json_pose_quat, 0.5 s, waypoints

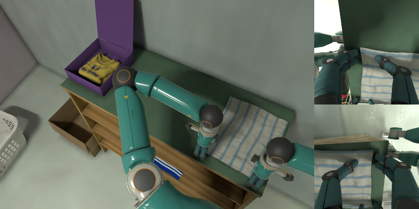R 372 -35 867, 0 1 -100, -100 -8 0, 39, tips 0 -29 145, 12 28 147, -12 28 147. L 358 167 867, 0 -2 -100, 100 8 -1, 39, tips 0 29 145, 12 -27 146, -12 -28 146. Base. Camera -26 42 1758, 41 37 -83, 61 -79 -6
{"right": {"position": [0.372, -0.035, 0.867], "rotation": [0.003, -0.734, 0.679, 0.005], "gripper": 0.039, "thumb": [0.000, -0.029, 0.145], "index": [0.012, 0.028, 0.147], "middle": [-0.012, 0.028, 0.147]}, "left": {"position": [0.358, 0.167, 0.867], "rotation": [0.007, 0.677, 0.736, -0.010], "gripper": 0.039, "thumb": [0.000, 0.029, 0.145], "index": [0.012, -0.027, 0.146], "middle": [-0.012, -0.028, 0.146]}, "base": [0.000, 0.000, 0.000]}

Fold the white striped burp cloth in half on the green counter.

{"right": {"position": [0.374, -0.034, 0.864], "rotation": [-0.005, -0.734, 0.679, 0.015], "gripper": 0.031, "thumb": [0.000, -0.026, 0.146], "index": [0.012, 0.024, 0.147], "middle": [-0.012, 0.024, 0.147]}, "left": {"position": [0.360, 0.168, 0.864], "rotation": [-0.004, 0.676, 0.736, -0.019], "gripper": 0.029, "thumb": [0.000, 0.026, 0.145], "index": [0.012, -0.024, 0.146], "middle": [-0.012, -0.024, 0.146]}}
